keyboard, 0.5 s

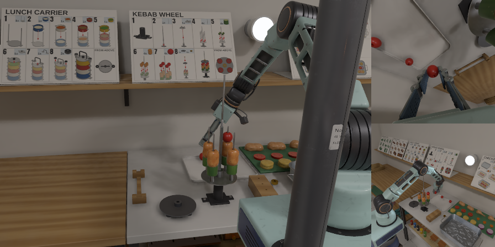R 86 452 1126, -46 87 17, -33 1 -94, 33. Base. Camera 603, 0 32 95, 100 -1 0

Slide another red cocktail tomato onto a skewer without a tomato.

> d47 r107 s67 q5 l1 x2
